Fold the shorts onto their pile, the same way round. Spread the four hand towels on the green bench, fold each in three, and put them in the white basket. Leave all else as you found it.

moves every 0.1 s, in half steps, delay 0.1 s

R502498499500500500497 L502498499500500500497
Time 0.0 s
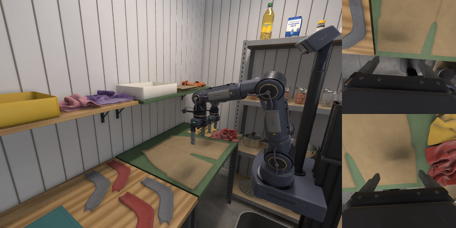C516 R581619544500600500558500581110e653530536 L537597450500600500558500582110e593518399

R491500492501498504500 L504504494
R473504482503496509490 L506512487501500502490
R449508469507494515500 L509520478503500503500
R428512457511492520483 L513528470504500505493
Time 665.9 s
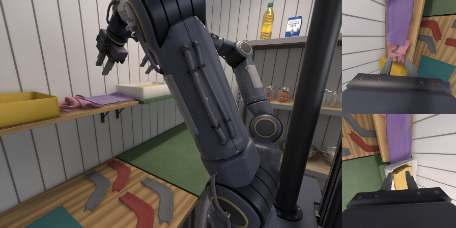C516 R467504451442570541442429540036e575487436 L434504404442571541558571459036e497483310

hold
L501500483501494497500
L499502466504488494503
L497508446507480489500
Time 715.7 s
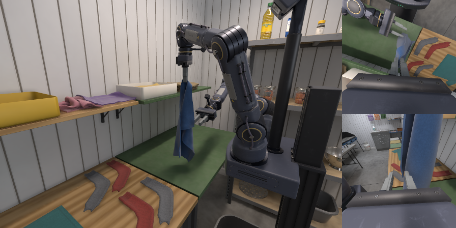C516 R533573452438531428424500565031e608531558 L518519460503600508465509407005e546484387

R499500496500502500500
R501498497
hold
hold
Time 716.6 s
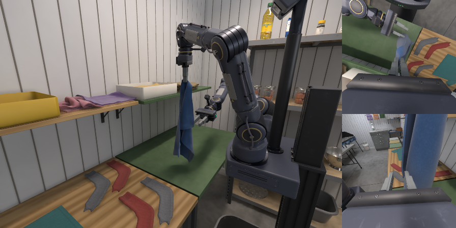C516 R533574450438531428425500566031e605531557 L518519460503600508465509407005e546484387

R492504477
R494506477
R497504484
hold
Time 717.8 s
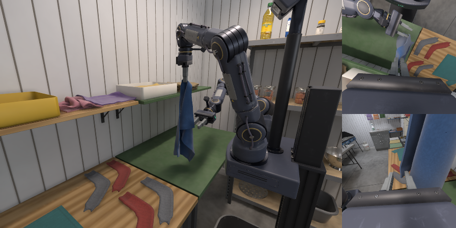C516 R531575445438531428425500566031e599532554 L518519460503600508465509407005e546484387

hold
hold
hold
hold
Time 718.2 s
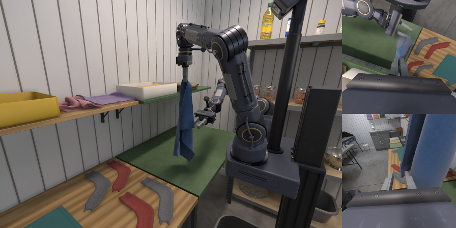C516 R531575445438531428425500566031e599532554 L518519460503600508465509407005e546484387

hold
hold
hold
hold
hold
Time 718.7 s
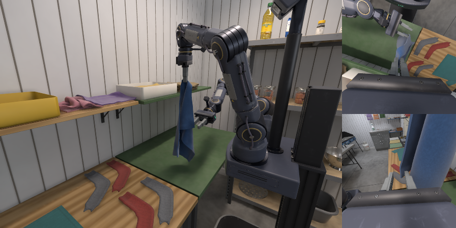C516 R531575445438531428425500566031e599532554 L518519460503600508465509407005e546484387

hold
hold
hold
hold
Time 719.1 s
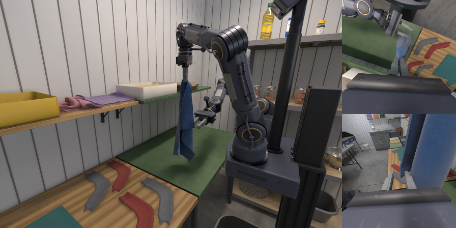C516 R531575445438531428425500566031e599532554 L518519460503600508465509407005e546484387

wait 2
R501498497501504502500
R499498498501510502500e491510499
R496498495500516500500
R496498495500518500500
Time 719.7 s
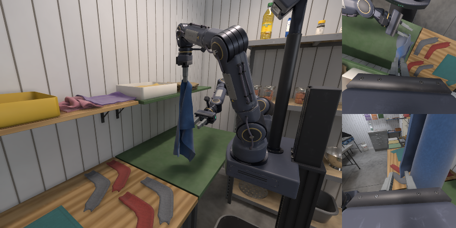C516 R530575445435531431427500568031e598533554 L518519460503600508465509407005e546484387

R496498493501520502500
R496500495501520502500
R496500495500520500500
R496500495500520500500
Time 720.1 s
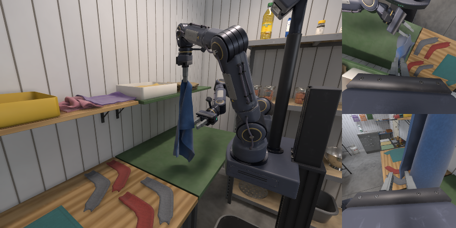C516 R529575444426531440437499578031e593534551 L518519460503600508465509407005e546484387

R498500494500518500500
R499498498500512500500
R502498499500506500500
hold
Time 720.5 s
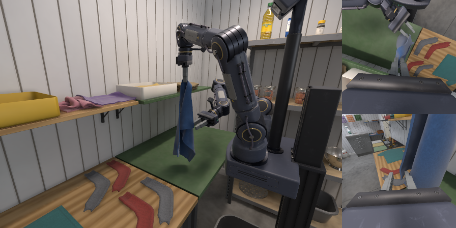C516 R528575443419531450447500585031e587533546 L518519460503600508465509407005e546484387

R502500499
hold
hold
hold
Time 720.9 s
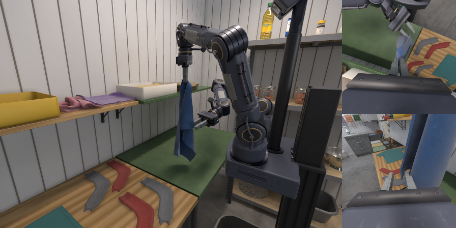C516 R528575443419531450448499585031e587533546 L518519460503600508465509407005e546484387

hold
hold
hold
hold
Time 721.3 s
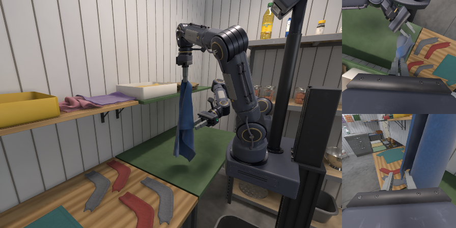C516 R528575443419531450447499585031e587533546 L518519460503600508465509407005e546484387

hold
hold
hold
hold
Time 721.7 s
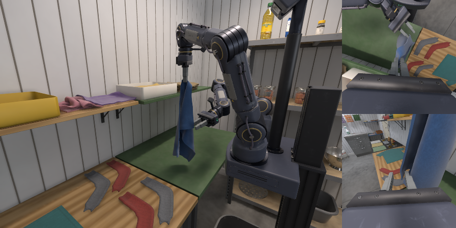C516 R528575443419531450447499585031e587533546 L518519460503600508465509407005e546484387

hold
hold
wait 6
R501498502500500500488
R499500504498500501482
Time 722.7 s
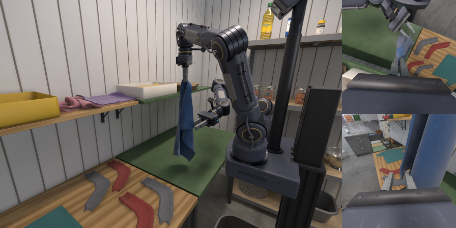C516 R528575443419531450447499585031e587533546 L518519460503600508465509407005e546484387

R497500505
R497500505500500500478
R497498505
R497500505500500500495
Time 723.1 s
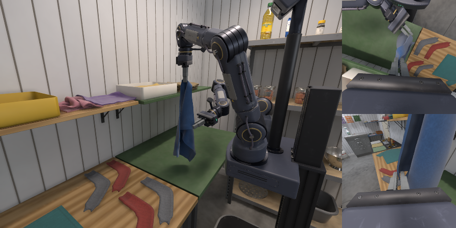C516 R527576444419531450447500585008e588534547 L518519460503600508465509407005e546484387

R497500503e502508506
R497500503e502508506
R497498503e503504503
R499500503
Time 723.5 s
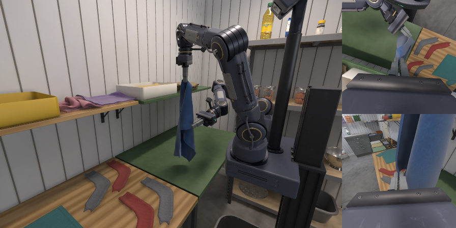C516 R526576445419531450447500585003e588535548 L518519460503600508465509407005e546484387

L504498499
hold
R502498499
hold
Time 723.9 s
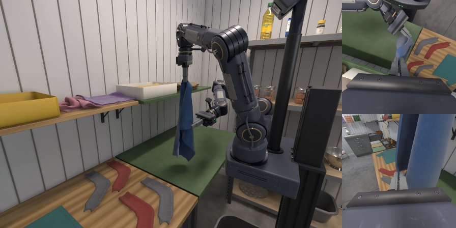C516 R525576446419531450447500585003e589535548 L518519460503600508465509407005e546484387

hold
hold
hold
hold
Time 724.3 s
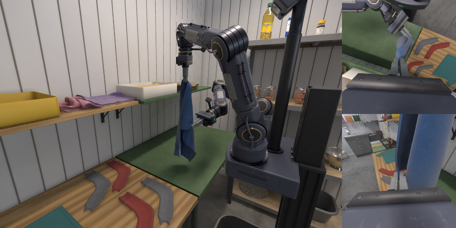C516 R525576446419531450447500585003e589535548 L518519460503600508465509407005e546484387

hold
hold
hold
hold
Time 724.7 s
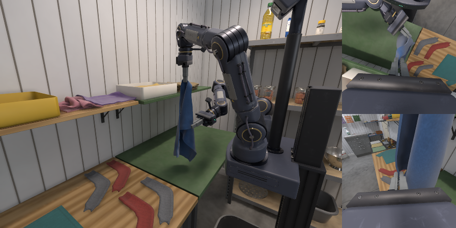C516 R525576446419531450447500585003e589535548 L518519460503600508465509407005e546484387

hold
hold
hold
hold
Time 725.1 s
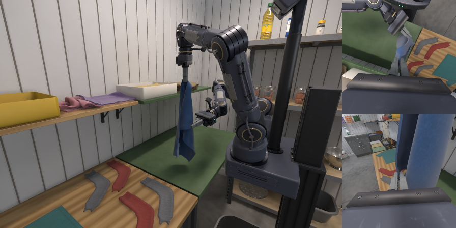C516 R525576446419531450447500585003e589535548 L518519460503600508465509407005e546484387

hold
hold
hold
hold
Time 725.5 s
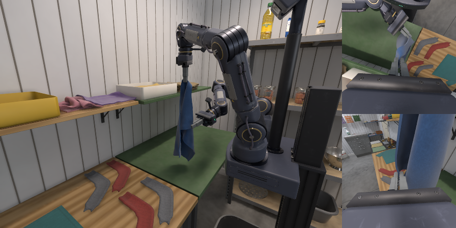C516 R525576446419531450447500585003e589535548 L518519460503600508465509407005e546484387

hold
hold
hold
hold
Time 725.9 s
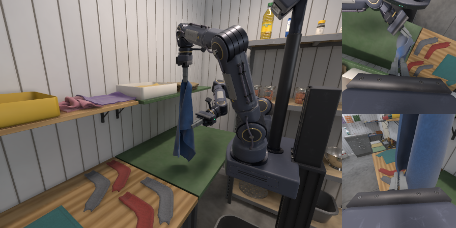C516 R525576446419531450447500585003e589535548 L518519460503600508465509407005e546484387

hold
hold
hold
hold
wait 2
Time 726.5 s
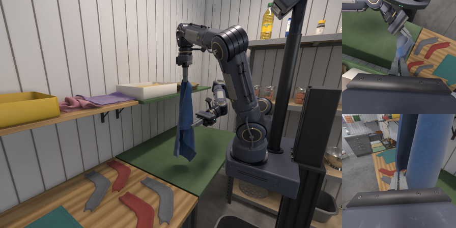C516 R525576446419531450447500585003e589535548 L518519460503600508465509407005e546484387

hold
hold
hold
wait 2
R511498501501498497500 L502498499500494500500
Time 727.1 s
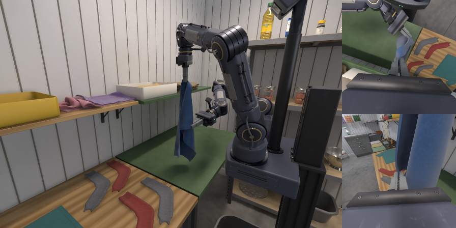C516 R525576446419531450447500585003e589535548 L518519460503600508465509407005e546484387

R522498501503494495500 L504500499500488500500
R535496509504488494500 L506500500500480500500
R544492517506484492500 L506500500500474500500
R545488527508482491500 L508500499500472500500
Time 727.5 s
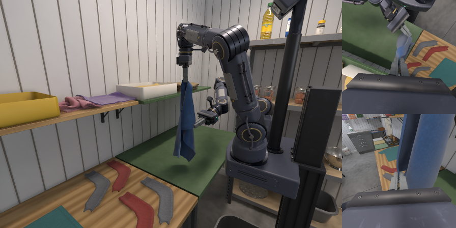C516 R531575448424536445442500581003e596528550 L518520460502600509478509403005e547484387

R543486534509482490500 L508502497500472500500
R538488538511484488500 L508502499500470500500
R534490537513486487500 L508500499500470500500
R531490540514488487500 L508502497500470500500
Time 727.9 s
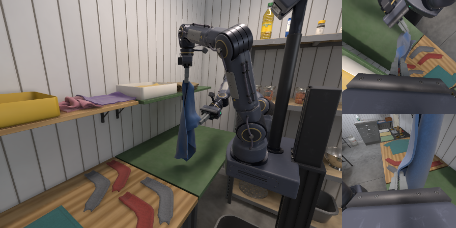C516 R538573454433544440434500575003e610515551 L519520460501600509496509400005e549483386

R531490547514488487500 L508502497500470500500
R532486550514488485500 L509502497500472500500
R532486552514488485500 L509502497500472500500
R531482553514488487500 L509504497500472500500
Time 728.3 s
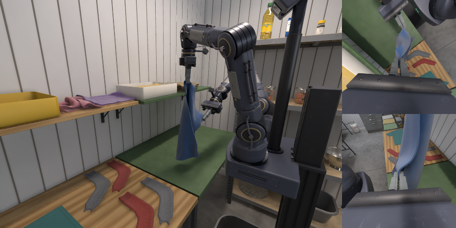C516 R544571464443556440428499569003e628496540 L521521460499600509516509402005e551482385

R533482554516486486500e555450433 L509504497500470500500
R531480553516490484500e546460436 L509504497500472500500
R527476550518492485500 L509504497500472500500
R524472551522494484500 L509506497500474500500
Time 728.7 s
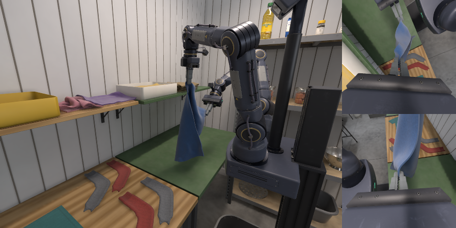C516 R551567476454568443422500563003e641486526 L522522460497600508536509407005e553482385

R524468553524496483500 L509506497498474501500
R522464554524498483500 L511506496497474499500
R521460550525498485500 L511508496499474498500
R520456548525498485500 L512508498500474500500
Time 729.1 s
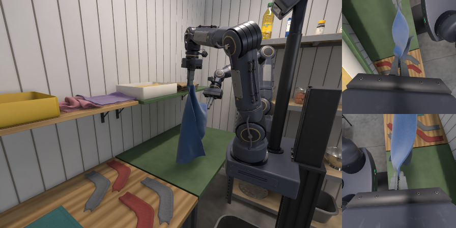C516 R555560487463581455421498561003e648482517 L524524459496600506553507416005e555481384

R519454542525496485500 L513508496500474500500
R518452536524498483500 L513508496500476500500
R518450530524498483500 L511510496500480500500
R519448525527500485500 L513512496500482500500
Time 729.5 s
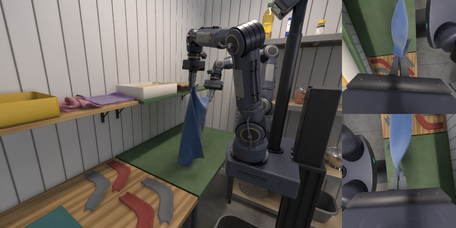C516 R559550496474591469420497560003e651481514 L526526459495600506567508426005e556481383

R518448523525500485500 L513514496500484500500
R518444521525500485500 L515514495500484500500
R515440520525500485500 L515516495500486500500
R515438518527500485500 L515518495500486500500
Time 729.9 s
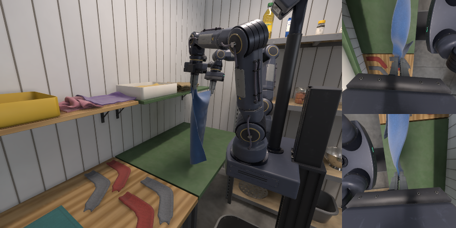C516 R563539501484598486419495559003e651480513 L529529458494600505575508435005e558481382

R513438514525500485500 L515518495499486498500
R510448509520500489500 L513514496500488500500
R508462504514500491500 L509510497500492500500
R504480501509500495500
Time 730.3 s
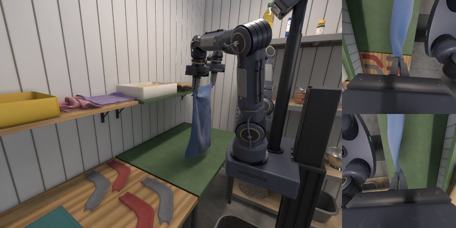C516 R565527504492600502419493558003e646480515 L531533457494600504581507441005e560480381

L504502499500498500500
hold
R504500499
hold
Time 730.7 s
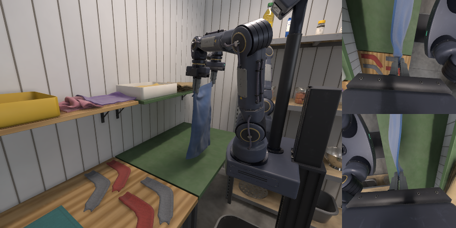C516 R565526504494600504419493558003e644481516 L531533457494600504581507442005e561480381

L502498499
hold
L504498501
hold
